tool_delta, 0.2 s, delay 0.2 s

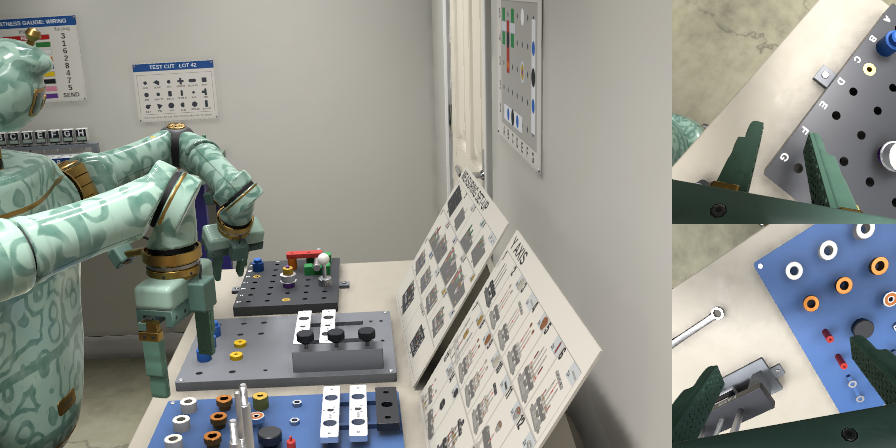R -211 432 946, 0 100 0, 30 0 95, 110. L -246 532 1598, -22 86 46, 90 1 43, 37. Base. Camera 599, -2 27 96, 100 6 0

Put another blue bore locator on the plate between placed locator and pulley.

R500500500 L470479482514485472500
